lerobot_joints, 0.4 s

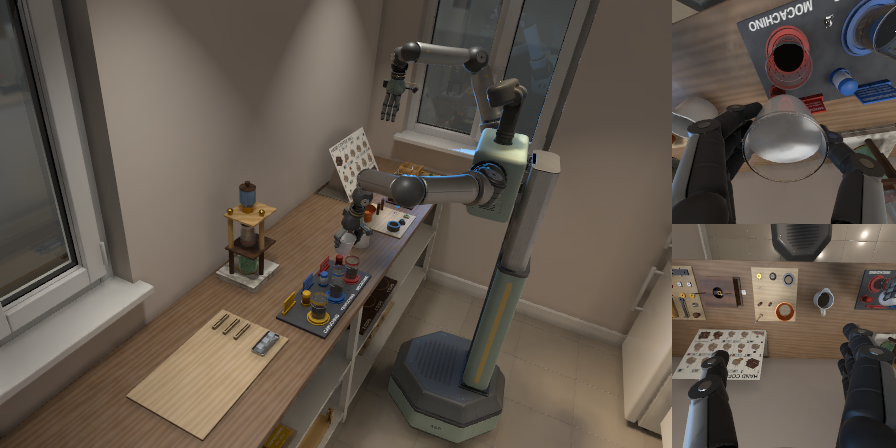R joints 156 12 -141 80 -84 66 40, 525 -194 561, 0 0 -100, 0 100 0, 126, tips 0 -75 145, 23 74 147, 0 74 147, -23 74 147. L joints 109 56 -122 114 -58 -5 30, 531 274 170, 23 -11 -97, 42 91 0, 65, tips 0 43 145, 23 -32 146, 0 -40 147, -23 -32 146. Torso joints 795. Base. Camera 80 1793 1198, 27 -81 -52, -93 -36 9
{"right_j1.pos": 155.6, "right_j2.pos": 12.1, "right_j3.pos": -141.3, "right_j4.pos": 80.1, "right_j5.pos": -83.5, "right_j6.pos": 65.7, "right_j7.pos": 40.5, "right_grip.pos": 100, "right_thumb_x.pos": 0.0, "right_thumb_y.pos": -75.3, "right_thumb_z.pos": 145.1, "right_index_x.pos": 23.0, "right_index_y.pos": 73.6, "right_index_z.pos": 146.7, "right_middle_x.pos": 0.0, "right_middle_y.pos": 73.6, "right_middle_z.pos": 146.7, "right_ring_x.pos": -23.0, "right_ring_y.pos": 73.6, "right_ring_z.pos": 146.7, "left_j1.pos": 108.7, "left_j2.pos": 55.9, "left_j3.pos": -122.0, "left_j4.pos": 113.9, "left_j5.pos": -58.2, "left_j6.pos": -4.6, "left_j7.pos": 30.4, "left_grip.pos": 51, "left_thumb_x.pos": 0.0, "left_thumb_y.pos": 42.7, "left_thumb_z.pos": 144.7, "left_index_x.pos": 23.0, "left_index_y.pos": -32.3, "left_index_z.pos": 146.5, "left_middle_x.pos": 0.0, "left_middle_y.pos": -39.6, "left_middle_z.pos": 146.7, "left_ring_x.pos": -23.0, "left_ring_y.pos": -31.7, "left_ring_z.pos": 146.3, "t1.pos": 794.7, "forward.pos": 0.0, "left.pos": 0.0, "turn_left.pos": 0.0}

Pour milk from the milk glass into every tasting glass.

{"right_j1.pos": 155.5, "right_j2.pos": 12.2, "right_j3.pos": -141.3, "right_j4.pos": 80.0, "right_j5.pos": -83.4, "right_j6.pos": 65.7, "right_j7.pos": 40.5, "right_grip.pos": 100, "right_thumb_x.pos": 0.0, "right_thumb_y.pos": -75.3, "right_thumb_z.pos": 145.1, "right_index_x.pos": 23.0, "right_index_y.pos": 73.6, "right_index_z.pos": 146.8, "right_middle_x.pos": 0.0, "right_middle_y.pos": 73.6, "right_middle_z.pos": 146.8, "right_ring_x.pos": -23.0, "right_ring_y.pos": 73.6, "right_ring_z.pos": 146.8, "left_j1.pos": 104.5, "left_j2.pos": 63.5, "left_j3.pos": -122.8, "left_j4.pos": 119.0, "left_j5.pos": -47.0, "left_j6.pos": -14.9, "left_j7.pos": 23.9, "left_grip.pos": 40, "left_thumb_x.pos": 0.0, "left_thumb_y.pos": 21.8, "left_thumb_z.pos": 140.9, "left_index_x.pos": 23.0, "left_index_y.pos": -21.2, "left_index_z.pos": 144.2, "left_middle_x.pos": 0.0, "left_middle_y.pos": -26.1, "left_middle_z.pos": 144.7, "left_ring_x.pos": -23.0, "left_ring_y.pos": -22.9, "left_ring_z.pos": 144.6, "t1.pos": 794.9, "forward.pos": 0.0, "left.pos": 0.0, "turn_left.pos": 0.0}
